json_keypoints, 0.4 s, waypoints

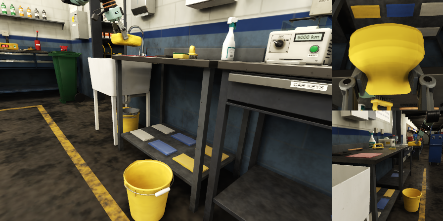R 245 131 992, 0 42 -91, -100 0 0, 49. Base. Camera 1139 -355 905, -71 64 -28, 66 75 5
{"arm": {"points": [245.5, 80.0, 1101.3, 280.0, 130.7, 992.5, 210.7, 130.6, 992.5]}, "base": [0.0, 0.0, 0.000]}

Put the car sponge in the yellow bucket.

{"arm": {"points": [249.1, 84.4, 1096.1, 284.8, 135.5, 988.1, 216.5, 134.8, 986.8]}, "base": [-0.2, 0.6, 0.000]}
